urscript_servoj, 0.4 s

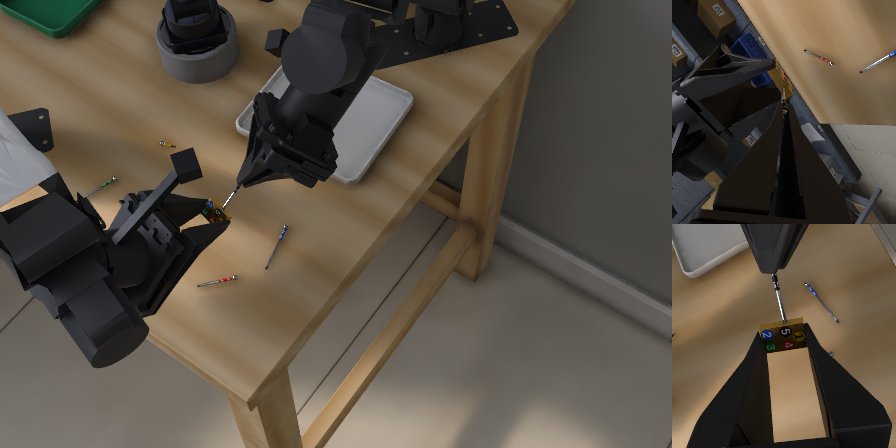R joints 22 22 106 60 44 85, 302 -40 888, -35 63 -69, 90 43 -8, 30. L joints 40 -6 123 21 70 34, 287 6 920, 27 -67 -69, 33 74 -59, 4. Camera 826 -34 1676, -51 12 -85, 28 96 -3
servoj([0.3791, 0.3761, 1.8552, 1.0496, 0.7764, 1.4827]) # right
rq_move(154) # right
servoj([0.6913, -0.1094, 2.1499, 0.3578, 1.2146, 0.5935]) # left
rq_move(241) # left

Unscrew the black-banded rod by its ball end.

servoj([0.3735, 0.3761, 1.8553, 1.0493, 0.7933, 1.4762]) # right
rq_move(188) # right
servoj([0.6260, -0.1288, 2.2857, 0.2576, 1.1587, 1.3815]) # left
rq_move(255) # left
